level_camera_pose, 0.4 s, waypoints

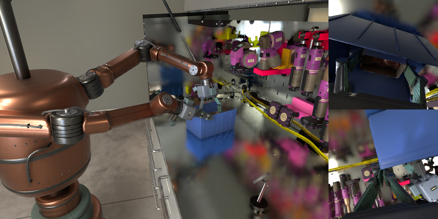R 189 444 912, 80 45 40, -44 -3 90, 2. L 227 505 1008, 13 96 -27, 90 0 44, 103. Camera 558, -2 40 92, 100 4 0
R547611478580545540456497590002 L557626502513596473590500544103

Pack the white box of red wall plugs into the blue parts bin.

R547611478580545540456498590000 L557632502513596474590500544097
